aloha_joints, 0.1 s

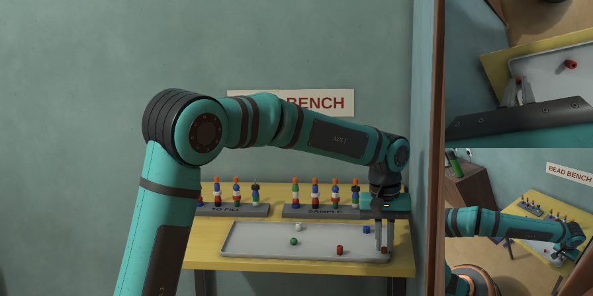R joints 60 15 98 0 67 -42, 427 -622 25, 0 0 -100, 31 95 0, 12. Camera -1025 -99 757, 95 -11 -30, -13 -99 -5
[1.039, 0.258, 1.711, 0.001, 1.170, -0.725, 0.11]

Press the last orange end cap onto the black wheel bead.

[1.040, 0.258, 1.707, 0.001, 1.175, -0.725, 0.08]
